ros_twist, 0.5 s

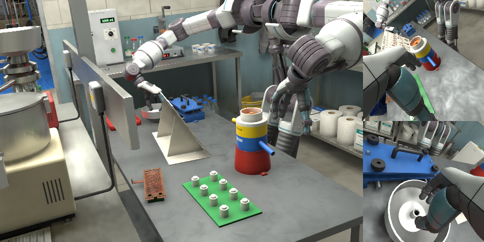R 494 -435 79, -2 1 -100, -71 70 2, 44, tips 21 26 153, 33 90 154, 9 90 154. L 425 682 305, 0 0 -100, 17 99 0, 119, tips 21 22 147, 30 -137 149, 5 -138 150. Base. Camera 1121 1533 716, -35 -88 -34, -91 40 -9

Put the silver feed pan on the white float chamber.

right_twist: {linear: {x: -0.001, y: 0.001, z: -0.080}, angular: {x: 0.00, y: 0.00, z: 0.00}}
right_gripper: {position: 0.044}
right_thumb: {thumb_x: 0.000, thumb_y: 0.000, thumb_z: 0.000}
right_index: {index_x: 0.000, index_y: 0.000, index_z: 0.000}
right_middle: {middle_x: 0.000, middle_y: 0.000, middle_z: 0.000}
left_twist: {linear: {x: 0.000, y: 0.000, z: 0.000}, angular: {x: 0.00, y: 0.00, z: 0.00}}
left_gripper: {position: 0.119}
left_thumb: {thumb_x: 0.000, thumb_y: 0.000, thumb_z: 0.000}
left_index: {index_x: 0.000, index_y: 0.000, index_z: 0.000}
left_middle: {middle_x: 0.000, middle_y: 0.000, middle_z: 0.000}
cmd_vel: {linear: {x: 0.000, y: 0.000}, angular: {z: 0.000}}
